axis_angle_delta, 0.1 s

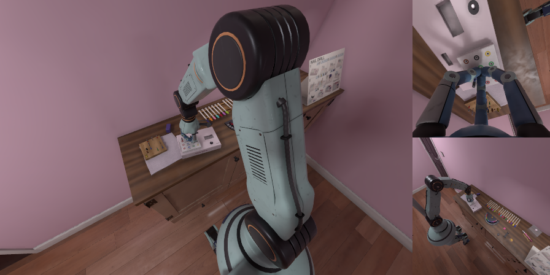R 445 9 85, 0 0 -100, -45 89 0, 1, tips 0 -9 146, 7 4 146, -7 4 146. Base. Head -31 52. Camera 36 171 645, 53 -32 -78, -52 -85 0

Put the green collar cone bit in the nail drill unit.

position: 0.0 0.1 -0.4; rotation: -0.01 -0.99 0.13 0.1; gripper: 0.0; thumb: 0.0 0.7 -0.4; index: -0.9 -0.6 -0.6; middle: 0.9 -0.6 -0.5
base: 0.0 0.0 0.0
